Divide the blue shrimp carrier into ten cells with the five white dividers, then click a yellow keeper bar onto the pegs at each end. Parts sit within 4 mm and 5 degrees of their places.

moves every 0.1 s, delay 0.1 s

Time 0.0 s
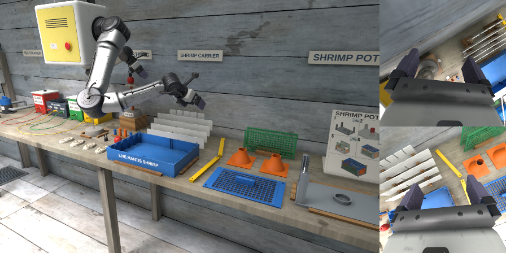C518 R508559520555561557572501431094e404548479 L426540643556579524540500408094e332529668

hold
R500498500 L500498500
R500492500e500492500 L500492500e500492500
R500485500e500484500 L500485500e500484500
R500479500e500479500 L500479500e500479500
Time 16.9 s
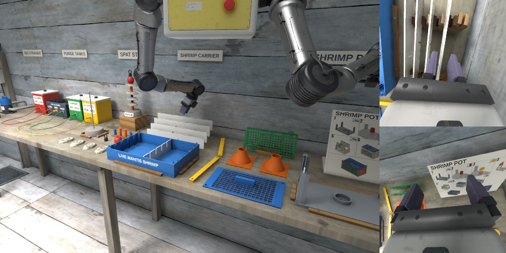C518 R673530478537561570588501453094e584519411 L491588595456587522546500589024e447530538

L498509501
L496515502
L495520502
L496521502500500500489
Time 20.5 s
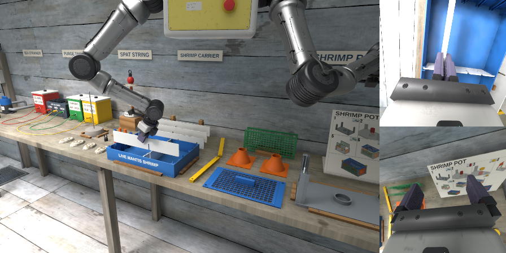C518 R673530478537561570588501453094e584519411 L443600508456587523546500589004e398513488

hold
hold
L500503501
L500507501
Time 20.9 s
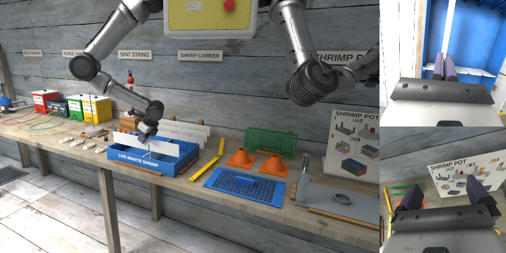C518 R673530478537561570588501453094e584519411 L443601508456587523546500589004e398513488

L500510500
L500513499
L500518500
L500522500
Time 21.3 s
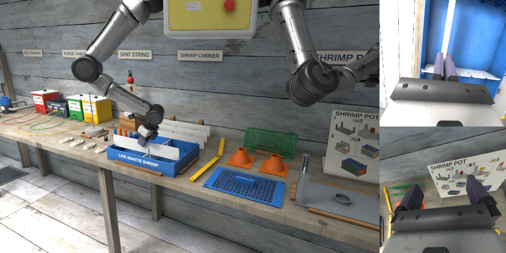C518 R673530478537561570588501453094e584519411 L443606508456587523546500589004e400515488

L500523500
L500522500
L500518500
L500512500
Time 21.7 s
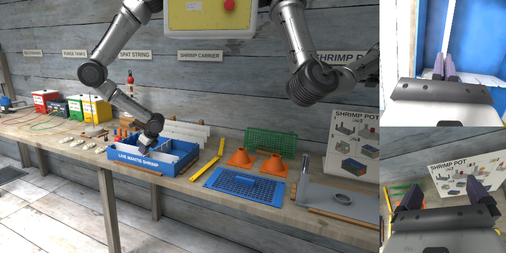C518 R674530478537561570588501453094e584519411 L443616508456587523546500589004e405519487

L499506500
hold
hold
L500500500500500500512
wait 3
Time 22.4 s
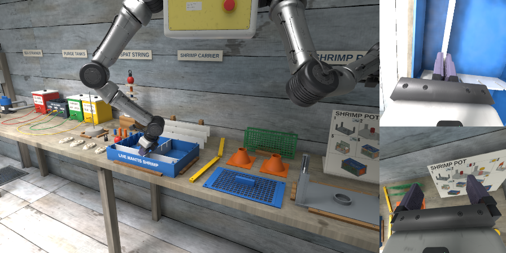C518 R673530478537561570588501453094e584519411 L443619508456587523546500589004e407521487

hold
hold
L500496500
L500489500
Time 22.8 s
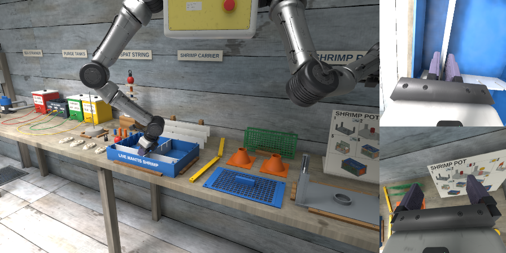C518 R673530478537561570588501453094e584519411 L443619508456587523546500589016e407521487

L500477502500500500509
L502463505
L508458514500500499500
L516463527499500498500
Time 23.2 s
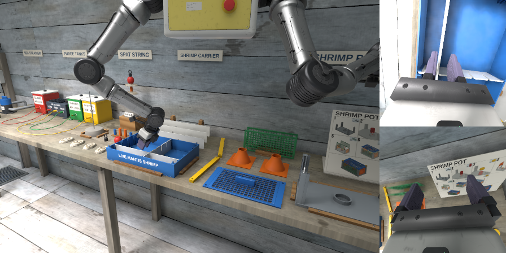C518 R673530478537561570588501453094e584519411 L444606510456587523546500589025e402517487

L524475538499500498500
L528488545499500498500
L530496548498500497500
L530498549498500497500
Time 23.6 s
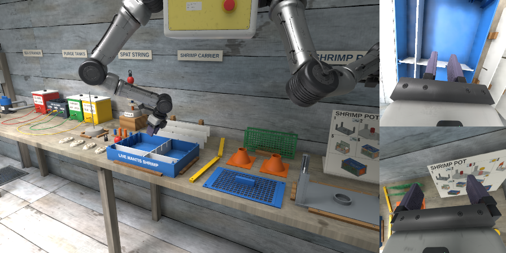C518 R673530478537561570588501453094e584519411 L455597527460589521546500589025e402518495

L530498549499500497500
L531498548499500497500
L530498548499500497500
L530498548498500497500
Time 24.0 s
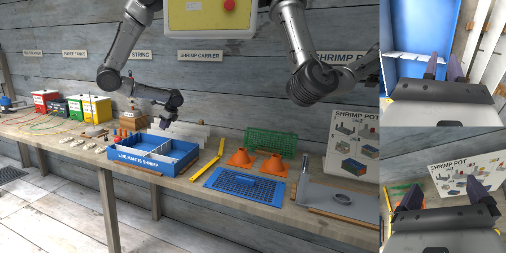C518 R673530478537561570588501453094e584519411 L468596548464591519546500589025e413526506

L530498548498500496500
L530498549499500496500
L529499547499500497500
L528498544499500497500
